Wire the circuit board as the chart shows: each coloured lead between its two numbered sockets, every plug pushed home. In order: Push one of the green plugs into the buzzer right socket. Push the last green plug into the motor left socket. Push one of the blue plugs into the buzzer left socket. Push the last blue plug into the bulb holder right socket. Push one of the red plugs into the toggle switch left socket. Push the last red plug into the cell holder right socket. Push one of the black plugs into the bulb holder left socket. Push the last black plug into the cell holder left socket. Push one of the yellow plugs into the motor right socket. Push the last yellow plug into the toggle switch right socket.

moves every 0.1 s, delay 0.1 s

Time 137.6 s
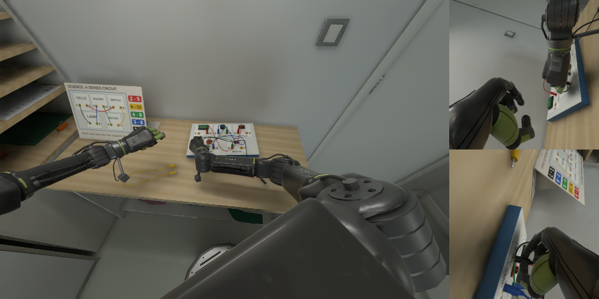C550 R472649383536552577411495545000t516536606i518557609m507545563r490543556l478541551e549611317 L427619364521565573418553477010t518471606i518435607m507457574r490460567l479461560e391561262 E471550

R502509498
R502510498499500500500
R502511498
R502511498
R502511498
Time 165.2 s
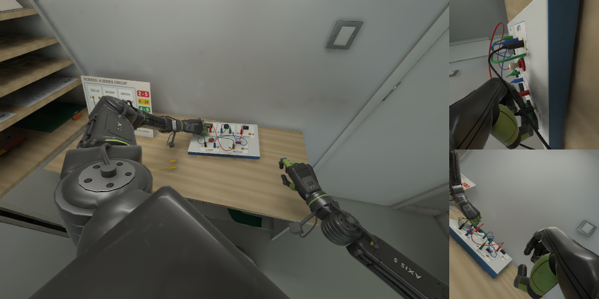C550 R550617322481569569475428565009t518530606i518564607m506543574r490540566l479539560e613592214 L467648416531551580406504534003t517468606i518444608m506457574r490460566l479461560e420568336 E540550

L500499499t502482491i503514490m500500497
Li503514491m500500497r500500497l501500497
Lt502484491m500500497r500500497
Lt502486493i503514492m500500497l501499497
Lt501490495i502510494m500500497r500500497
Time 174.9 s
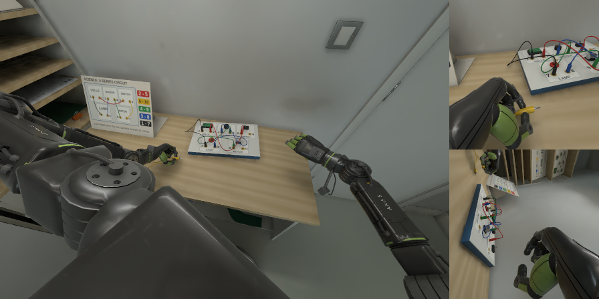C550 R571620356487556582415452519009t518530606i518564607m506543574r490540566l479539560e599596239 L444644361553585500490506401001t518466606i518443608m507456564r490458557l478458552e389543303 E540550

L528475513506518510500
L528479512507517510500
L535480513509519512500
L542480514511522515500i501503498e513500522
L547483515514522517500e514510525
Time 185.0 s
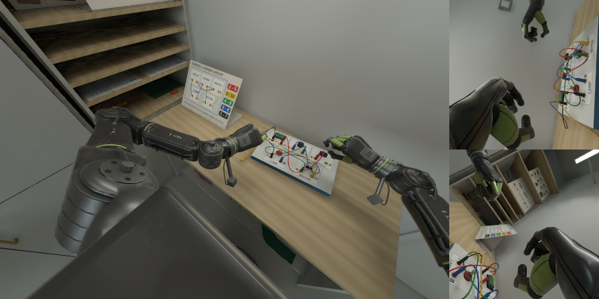C550 R594608342468561573440428534009t518530606i518564607m506543574r490540566l479539560e608590229 L526606352524562575411545492009t518470606i518436608m506457574r490460566l478461560e418575333 E540550

B500513582
B499513580
R501499498500500500500 B499512576
B500512573
B500511569
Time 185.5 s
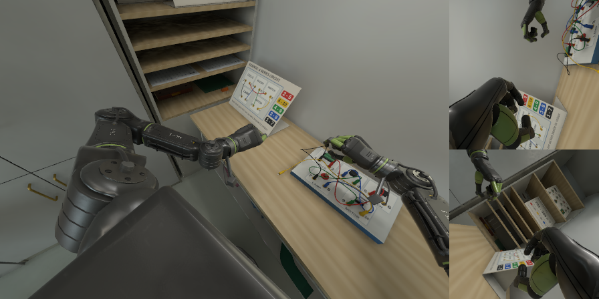C550 R594608342468561572440428534009t518530606i518564607m506543574r490540566l479539560e608590229 L526605352524562575411545492009t518470606i518436608m506457574r490460566l478461560e418575333 E540550

B500510563
B500509556
B500508548
B500506541
B500505533
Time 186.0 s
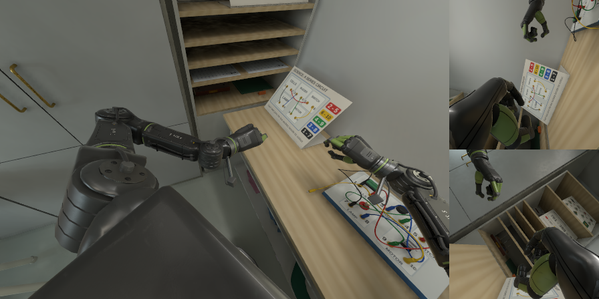C550 R594608342468561572440428534009t518530606i518564607m506543574r490540566l479539560e608590229 L526606352524562575411545492009t518470606i518436608m506457574r490460566l478461560e419575333 E540550

B500504524
B500503514
B500501506
hold
hold
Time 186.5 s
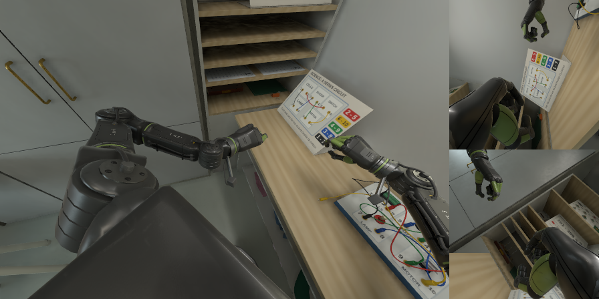C550 R594608342468561572440428534009t518530606i518564607m506543574r490540566l479539560e608590229 L526606352524562575411545492009t518470606i518436608m506457574r490460566l478461560e419575333 E540550

E498500
E484500
E458500
E425500
E394500
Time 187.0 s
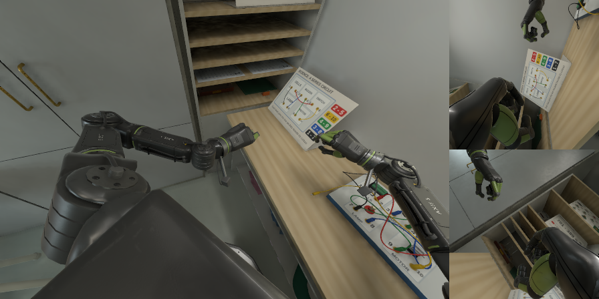C550 R577608354458561567435428525009t518530606i518564607m506543574r490540566l479539560e607590245 L508606354513562577413545479009t518470606i518436608m506457574r490460566l478461560e405575321 E532550

E369500
E354500
E351500
E361500
E382500
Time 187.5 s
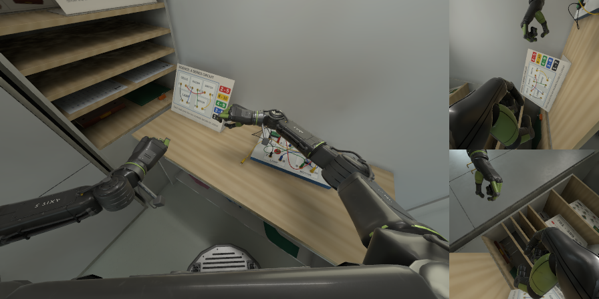C550 R473608375424561521435428475009t518530606i518564607m506543574r490540566l479539560e570590314 L423606328457562566450545426009t518470606i518436608m506457574r490460566l478461560e369575233 E489550

E411500
E447500
hold
hold
hold
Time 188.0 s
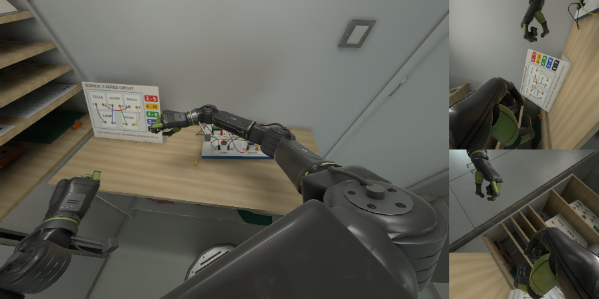C550 R431608360421561497446428456009t518530606i518564607m506543574r490540566l479539560e541590332 L397606300439562550475545414009t518470606i518436608m506457574r490460566l478461560e374575193 E471550

hold
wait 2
R505503500494499497500 L511498504501504499500
R510508500487499492500 L521497509502509498500
R515512501481499487500 L531497513503513497500
R519516502478500482500 L538496517504515496500
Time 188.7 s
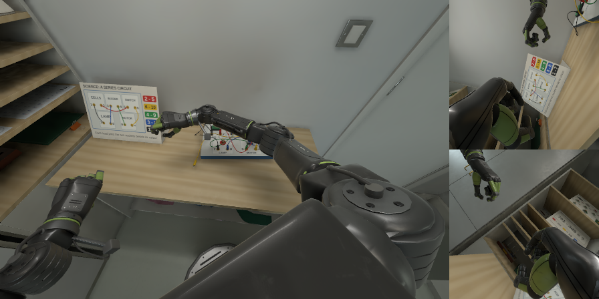C550 R433611360426566487441427465009t518530606i518564607m506543574r490540566l479539560e541588333 L402605303445562556469547417009t518470606i518436608m506457574r490460566l478461560e375577196 E471550

R525521502477501476500 L545496520504517496500
R529525501479503472500 L550495523503519495500e502513528
R531527501484505470500 L552495524503519495500e503512533
R532528501490506469500 L553495523503518495500e505513536
R534529501496509469500 L553495523502518494500
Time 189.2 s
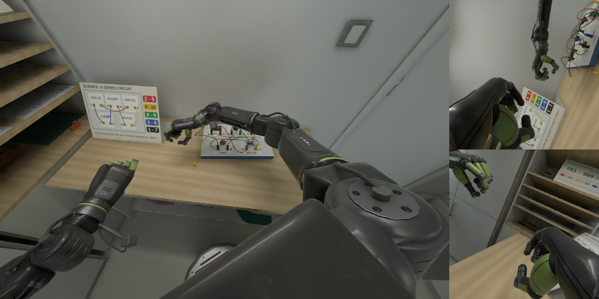C550 R448625360461585463411456492009t518530606i518564607m506543574r490540566l479539560e545579337 L428603316471561573448555434009t518470606i518436608m506457574r490460566l478461560e376585211 E471550

R535530500502510471500 L551495523501518494500
R531531500506510477500 L546495521501516495500
R525531500508509483500 L540496517501513496500
R516530499506507489500 L533497514500511496500
R508526499504504494500 L526497511500509497500
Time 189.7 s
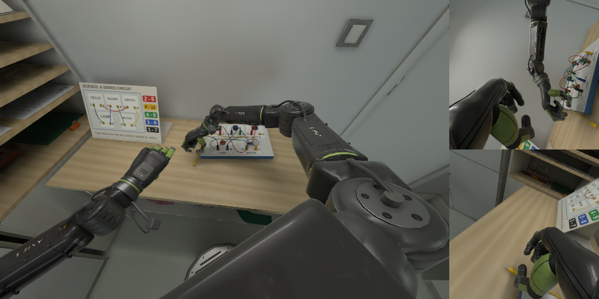C550 R465642361494596473400497509009t518530606i518564607m506543574r490540566l479539560e552572338 L454601327499561579437561451009t518470606i518436608m506457574r490460566l478461560e381589229 E471550

R502520498 L517498507500506498500
R501512499502501499500 L510498504500503498500e503498510
R500505499
hold
hold
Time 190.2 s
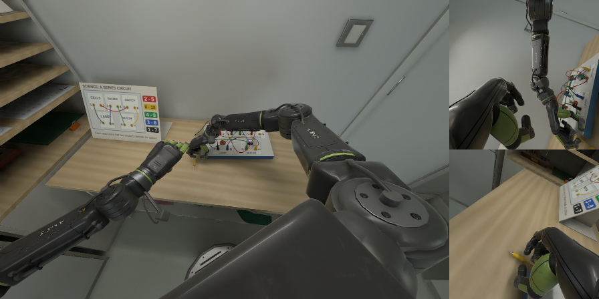C550 R466651361497597476401500512009t518530606i518564607m506543574r490540566l479539560e551574338 L461601331507562578436563456009t518470606i518436608m506457574r490460566l478461560e383588234 E471550

L500499499
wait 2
R499498498
L499499498
R499498498
hold
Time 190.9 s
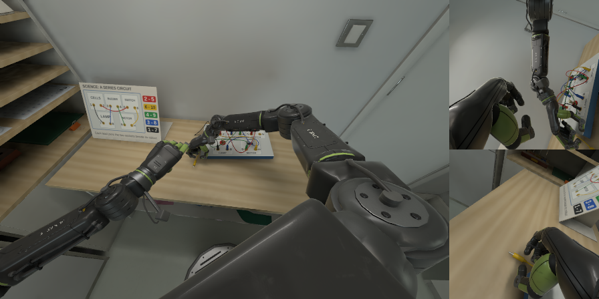C550 R466651361497597476401500512009t518530606i518564607m506543574r490540566l479539560e551574338 L461601330507562578436563456009t518470606i518436608m506457574r490460566l478461560e383588233 E471550

hold
hold
R495505500497504500500
R490513500494508501500
R488518499492510501500
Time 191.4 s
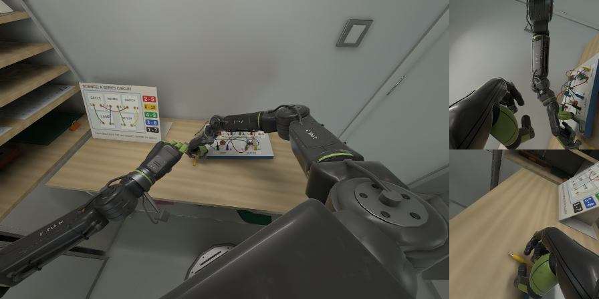C550 R463653361495596472402500517009t518530606i518564607m506543574r490540566l479539560e548577337 L461601330507562578436563456009t518470606i518436608m506457574r490460566l478461560e382588233 E471550

R489520499493510502500
R494519499496507501500
R498516499
R500511499500501500500
R500507499t500505501i500496501
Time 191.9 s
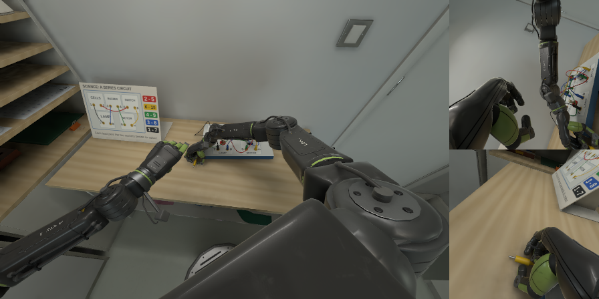C550 R460662361491593465404500527009t518530606i518564607m506543574r490540566l479539560e543584335 L461601330507562578436563456009t518470606i518436608m506457574r490460566l478461560e383588233 E471550

R501504499
R501504498500500500500t499504501i500496501
Rt499502500i500495500
R502505498i500495500
Rt499502500i500495500
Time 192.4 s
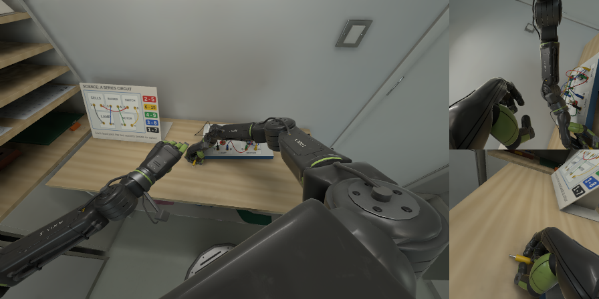C550 R460662361490593466404500528002t519534606i518559607m506543574r490540566l479539560e543584335 L460601331507562578436563456009t518470606i518436608m506457574r490460566l478461560e382588234 E471550

Rt499499500i500499500
Rt500503499i501496499m500500498r500500498l500500498
Rt500506497i501494497m500500497r500500497l500500497
Rt500507497i501493497m500500497l501500497
Rm500500497r500500497l501500497
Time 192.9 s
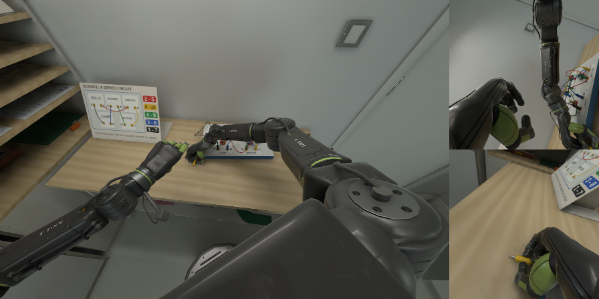C550 R460663361490593466404500528000t519535605i519557606m506543571r490540564l479539557e543584335 L461601331507562578436563456009t518470606i518436608m506457574r490460566l478461560e383588234 E471550

Rm500500497r500500497
Rt500507498m500500497l500500498
Rm500500497r500500497l500500498
hold
R502502498m500500497r500501497l500501498
R503496498500499500500
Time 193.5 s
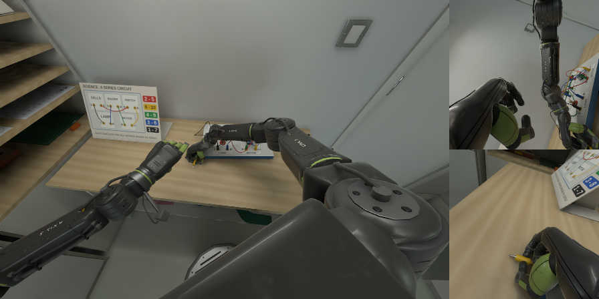C550 R460663361490593466404500528000t519535605i519557606m506544567r490540560l479539554e543584335 L461601331507562578436563456009t518470606i518436608m506457574r490460566l478461560e382588234 E471550

R503488499500499502500m500500497r500501498l500501498
R504474501499499504500t500505498m500501498r500501498l500501498
R507464502499499506500t500503499i501496499m500501498
R513453505500498509500t500502499i501497499m500501500r499502499
R519446508500498511500
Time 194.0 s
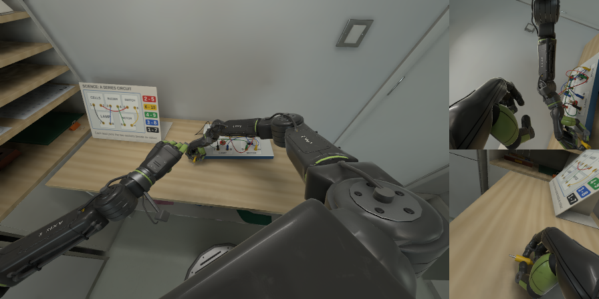C550 R462651362484592465404493526001t518535606i519557608m506544563r490541557l478541551e553579336 L461601330507562578436563456009t518470606i518436608m506457574r490460566l478461560e383588233 E471550

R524442512501498514500t500504498i501496498
R527444513503498516500t500505497i500495497
R531449515506498517500t500506497i500494497m500500499
R534455517508498517500i501494497
R538461519512498518500t500507497i501493497l500501500
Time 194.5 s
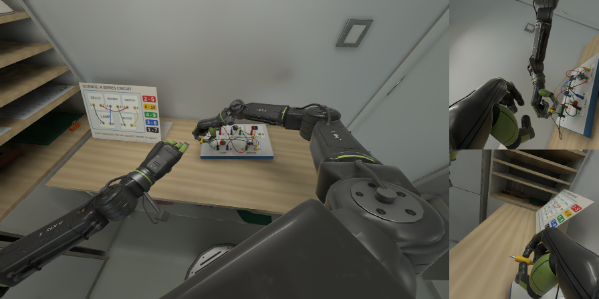C550 R475622369461587470408466521001t518535606i519557607m506545563r490543556l478541551e574573333 L461601330507562578436563456009t518470606i518436608m506457574r490460566l478461560e382588233 E471550

R541468520516499518500
R545477522520500516500t500508496r500500499
R547485523524501514500t501508496
R547492523527502511500
R546496522528503507500
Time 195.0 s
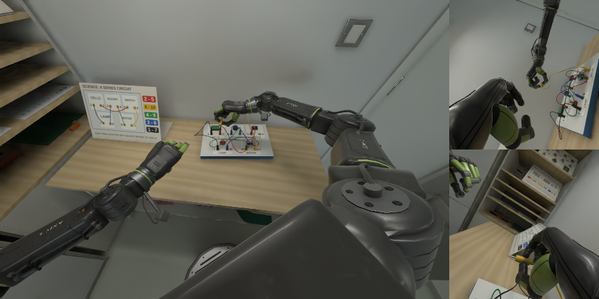C550 R498609383437577500423437501001t518535606i519556608m507545563r490543556l478542551e589575323 L460601331507562578436563456009t518470606i518436608m506457574r490460566l478461560e382588233 E471550

R544500521528503502500
R543504520529504499500t500507497
R543509520529505495500t500504498i501496498
R543513520529506491500t500503499m500500501r500500501l501499500
R540518519527507488500l501499501
